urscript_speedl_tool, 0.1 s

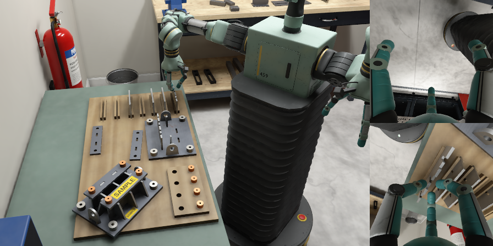R -53 791 1339, 3 100 1, -99 3 -15, 21, tips 0 -19 146, 16 9 146, -16 9 146. L 457 567 761, 0 100 0, -76 0 65, 142, tips 0 82 147, 71 -41 147, -71 -41 147. Base. Camera 1753, 0 60 80, 100 1 0

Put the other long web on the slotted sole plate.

speedl(in_tool([0.002, 0.011, 0.096, 0.00, 0.00, 0.00]), a=5) # right
rq_move(217) # right
set_thumb([0.000, 0.000, 0.000]) # right
set_index([0.000, 0.000, 0.000]) # right
set_middle([0.000, 0.000, 0.000]) # right
speedl(in_tool([0.000, 0.000, 0.000, 0.00, 0.00, 0.00]), a=5) # left
rq_move(0) # left
set_thumb([0.000, 0.000, 0.000]) # left
set_index([0.000, 0.000, 0.000]) # left
set_middle([0.000, 0.000, 0.000]) # left
set_base([0.000, 0.000, 0.00])
